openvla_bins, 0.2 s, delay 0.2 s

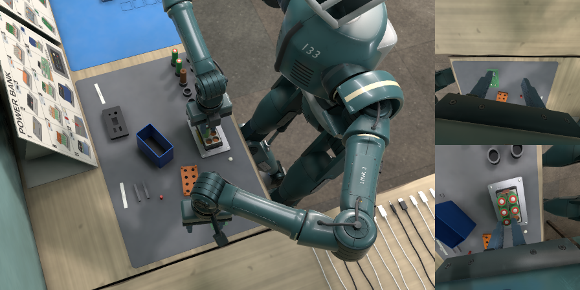R -26 -47 1557, -5 46 89, 93 -29 20, 17. L -30 192 1365, -5 47 88, -99 10 -11, 62. Base. Camera 1432, 6 -47 -88

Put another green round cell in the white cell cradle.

128 127 126 128 128 128 64 128 128 128 128 128 128 143 128 128 128
